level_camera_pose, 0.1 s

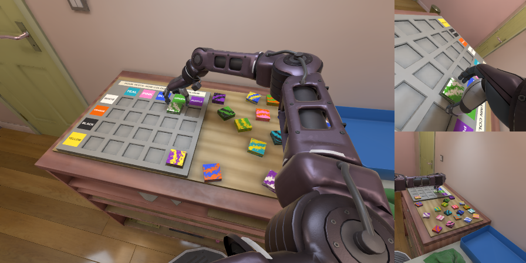R -75 434 516, 0 100 0, -97 0 22, 62, tips 13 2 104, 20 77 105, 5 77 105, -9 34 53, -18 32 49. Base. Head -31 50. Camera 1385, 0 76 65, 100 0 0
R481608379500600500403500522062t500500500i500500500m500500500r500500500l500500500 B500500500 E500500

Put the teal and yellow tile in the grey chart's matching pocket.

R492605372500600500403500526062m500499500r500500502l500500501
